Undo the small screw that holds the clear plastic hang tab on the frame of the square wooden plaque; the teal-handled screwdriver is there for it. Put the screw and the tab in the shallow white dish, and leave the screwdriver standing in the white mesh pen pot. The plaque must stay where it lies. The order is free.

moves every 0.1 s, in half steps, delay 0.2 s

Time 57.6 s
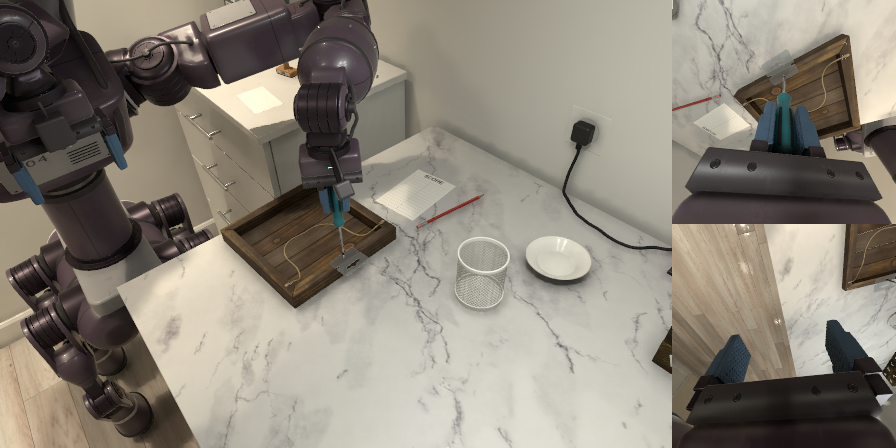C541 R407589379500600499582500558094e348582330 L484637414500600500400500499022e494586501

hold
L500500502
L502506500
L500510500
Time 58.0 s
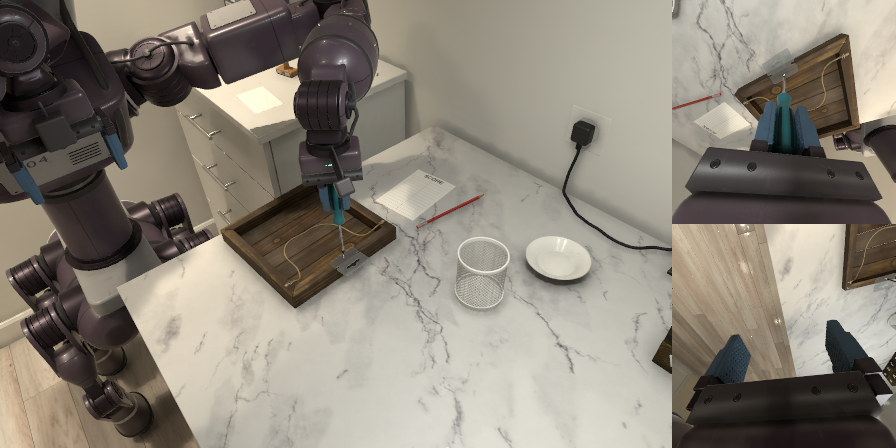C541 R407589379500600499582500558094e348582331 L484636415500600500400500498022e493586502

L500512500
hold
hold
hold
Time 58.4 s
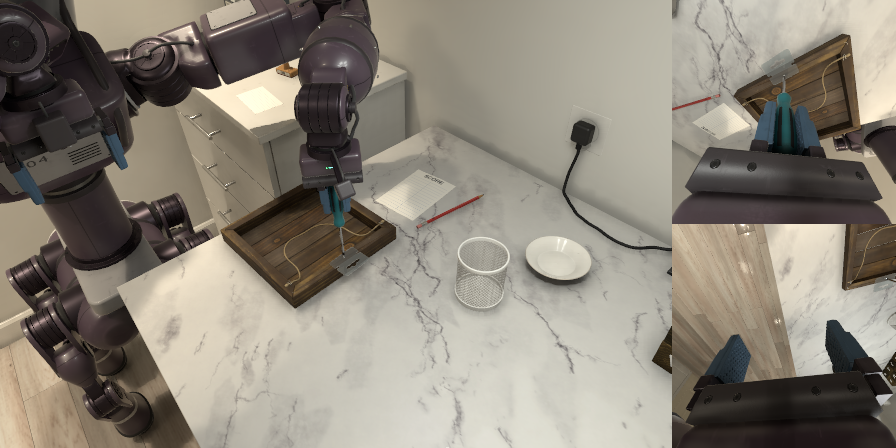C541 R407589379500600499582500558094e348581331 L484638415500600499400500498022e493586502

L500506500500454500500
L500506500500408500500
L500506500500390500500
L500506500500386500500e500496498
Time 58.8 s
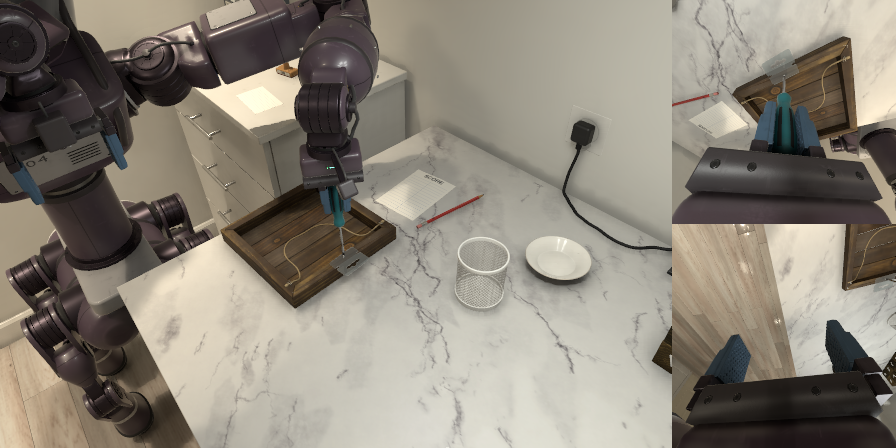C541 R407589379500600499582500558094e348582330 L484638415500600500401500486022e494586502

L500506500500386500500
L500508500500386500500
L500506500500388500500
L500506500500388502500
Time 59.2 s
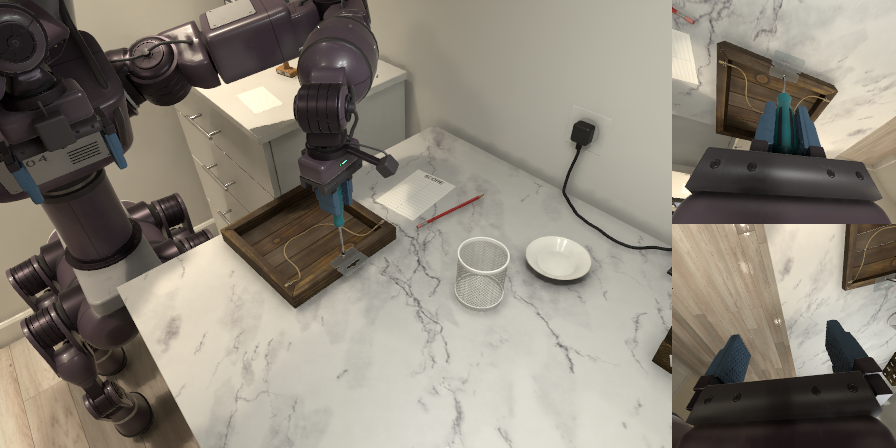C541 R407589379500600499582500558094e348581331 L484638415500600500444500417022e493586502

L500506500500386502500
L500506500500386500500e500496500
L500506498500386500500
L502506498500386502500
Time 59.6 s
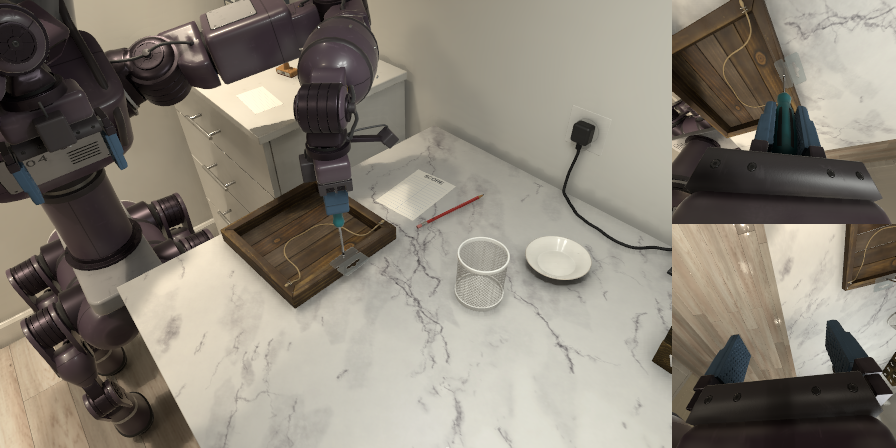C541 R407589379500600499582500558094e348582331 L484638414500600500523500403022e494586501

L502506500498388502500
L500506500498388500500
L500506500500386500500e500496500
L502506500500386502500
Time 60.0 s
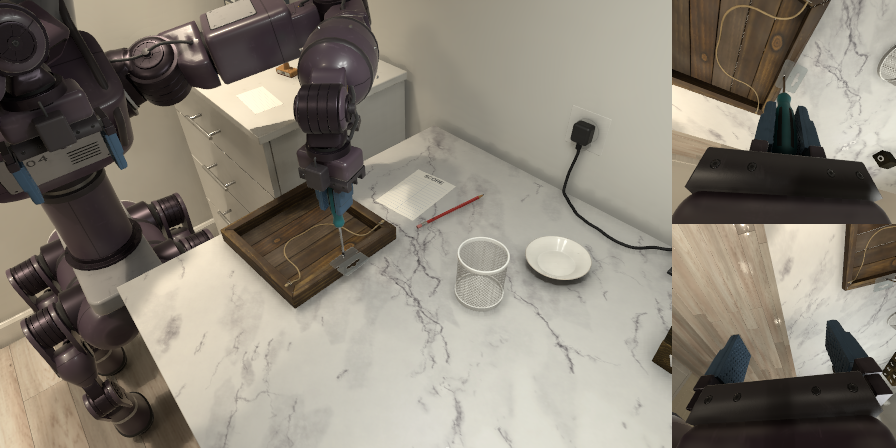C541 R407589379500600499582500558094e348582331 L484637414500600500588500452022e494586501

L502506500498386502500
L500506500498386500500
L500506500500388500500
L502506500500388502500
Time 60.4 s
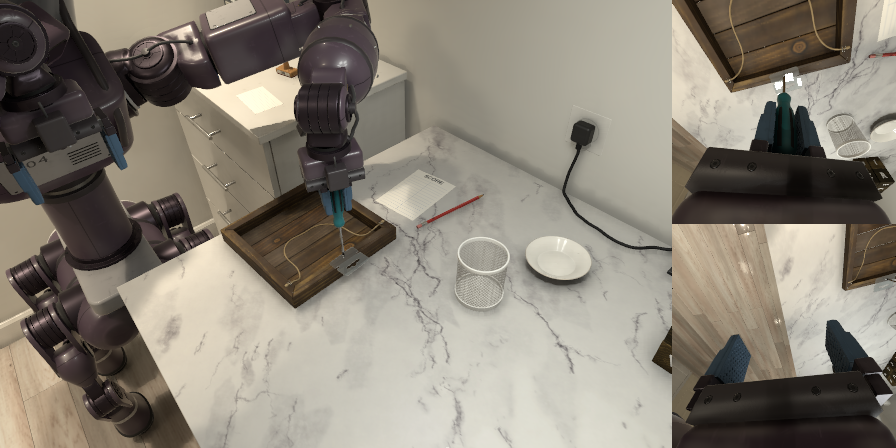C541 R407589379500600499582500558094e348582330 L484637414500600500594500533022e494585501

L502506500498386502500e498492502
L500506502498386500500
L500506500500388500500
L500506500500388502500
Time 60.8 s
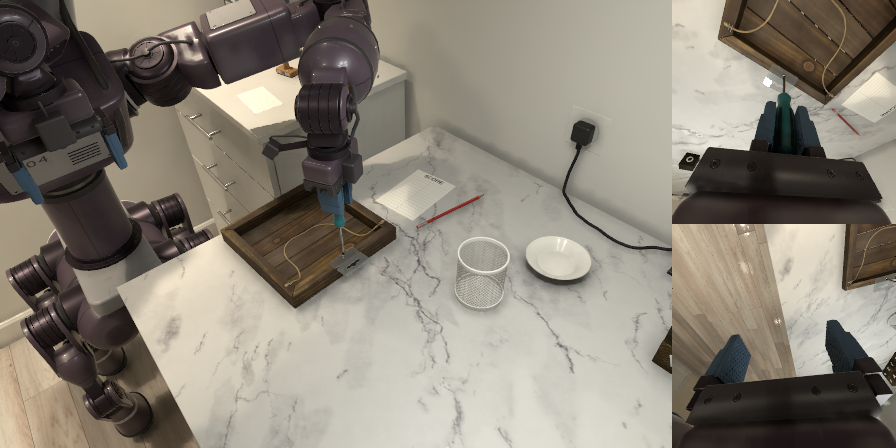C541 R407589379500600499582500558094e348582331 L484637414500600500539500592022e493585501

L500506500500386502500
L500506502498386500500
L500506502498388500500
L500506500500396500500
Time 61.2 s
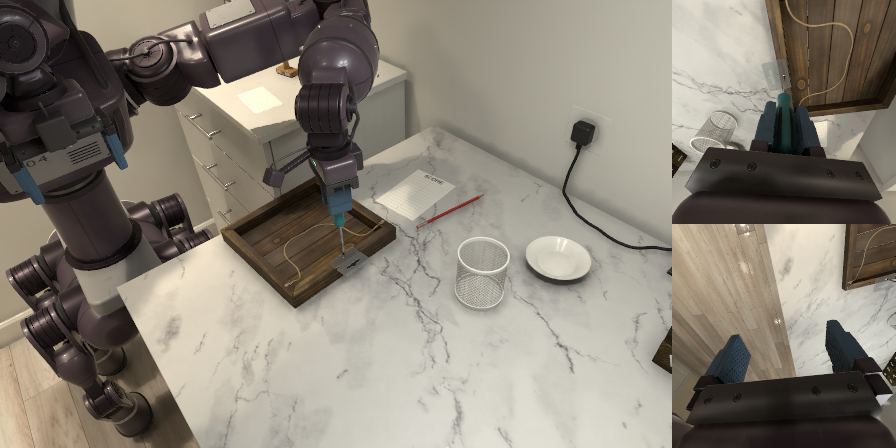C541 R407589379500600499582500558094e348582331 L484637414500600500457500590022e493585501

L500502500500434500500
L500496500500482500500e498490502
L500496500500542500500
L500496498500588500500
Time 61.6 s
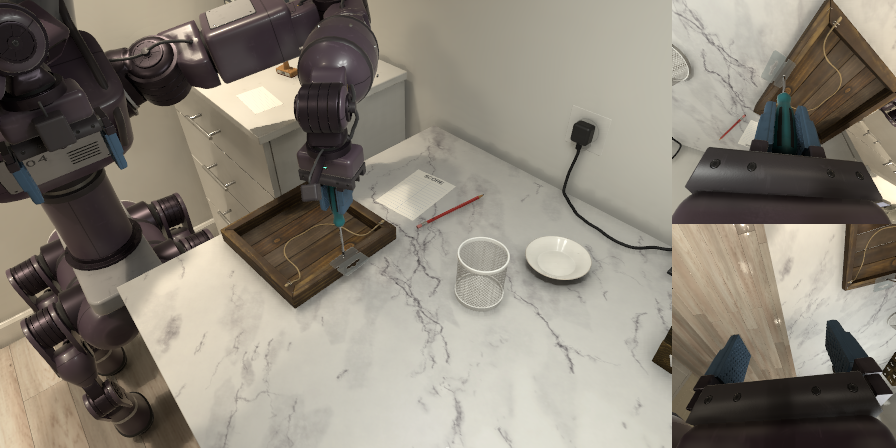C541 R407589379500600499582500558094e348582331 L484637414500600500410500543022e493585501

L500500500500606500500
L502500500500610500500
L500500500502612500500
L500500498502612500500
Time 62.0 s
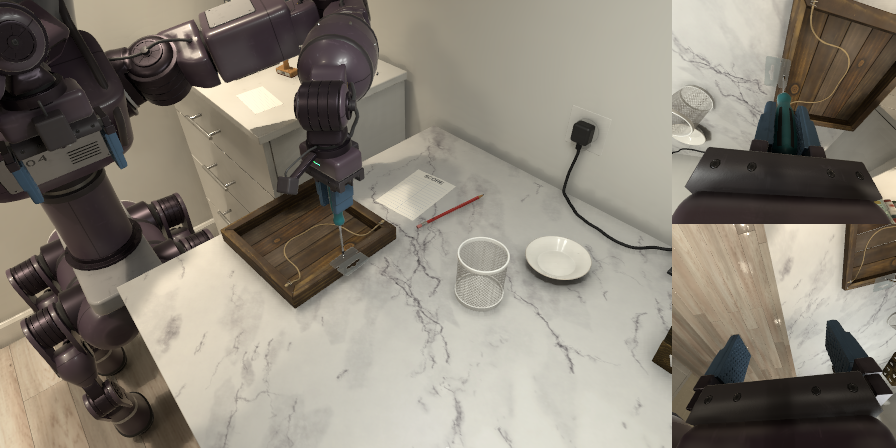C541 R407589379500600499582500558094e348581331 L484637414500600500443500582022e493584502

L500502498500610500500e500496500
L500502500500610500500
L500500500500612500500
L498500500502612500500
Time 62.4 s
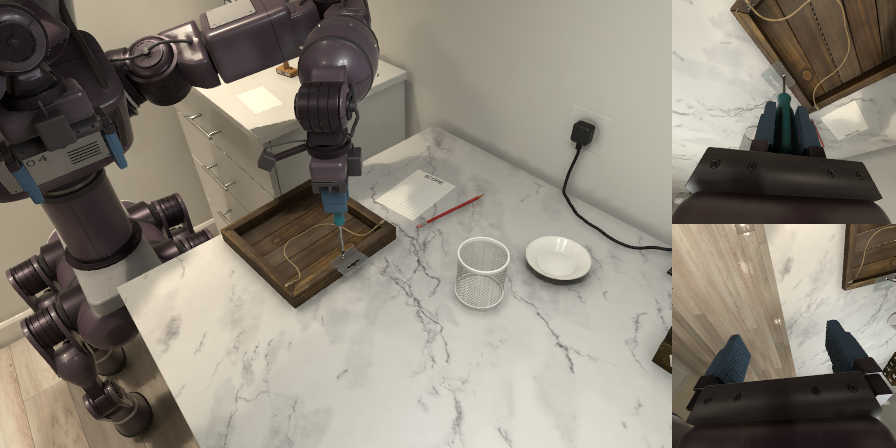C541 R407589379500600499582500558094e348581331 L484637414500600500512500599022e493585501

L500500500500610498500
L500500498500612498500
L498500500502612500500
L498500500502612500500e500496500
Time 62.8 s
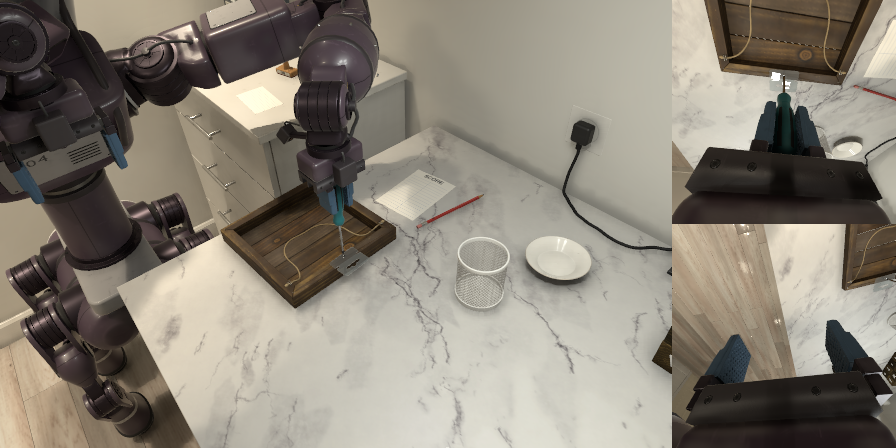C541 R407589379500600499582500558094e348581331 L484637414500600500582500558022e493585501

L500502500500610500500
L500500500500610500500
L500500502500612500500
L500500500500612500500
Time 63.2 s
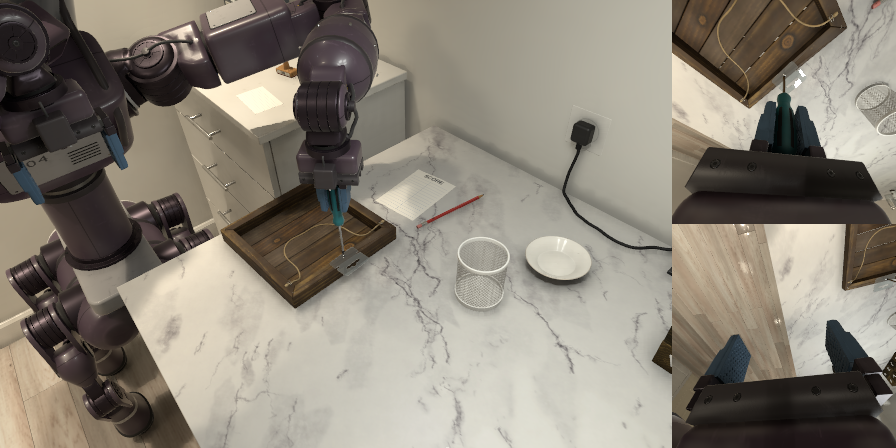C541 R407589379500600499582500558094e348582331 L484637414500600500595500468022e493585501

L500500500500612500500
L500502500502612498500e500496500
L500500502500612498500
L500498500500610500500
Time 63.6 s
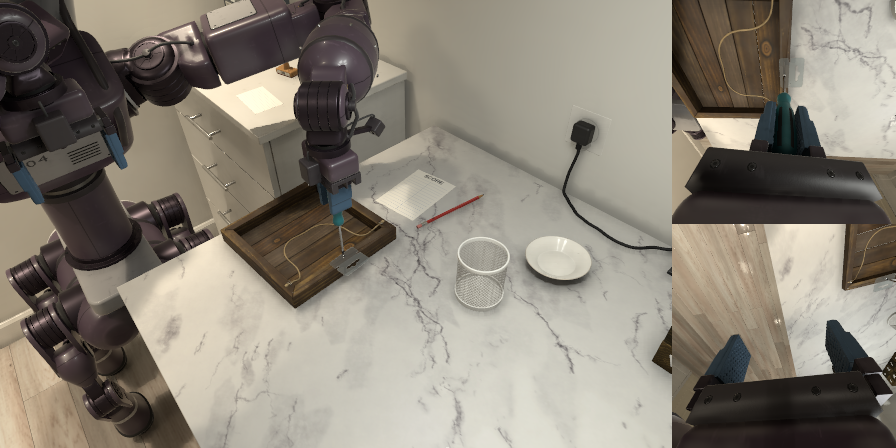C541 R407589379500600499582500558094e348581331 L484637414500600500540500408022e494586501

L500500502502610500500
L500502500500612500500
L500500500500612500500
L500500500500612500500e500498500
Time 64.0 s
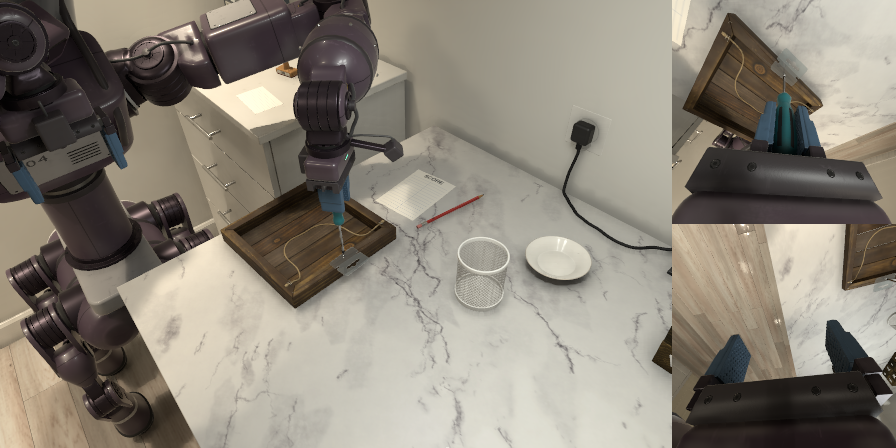C541 R407589379500600499582500558094e348581331 L484637415500600500459500409022e494586501

L500500500500612500500
L500500500500604500500
L500506500500564500500
L500510500500522500500
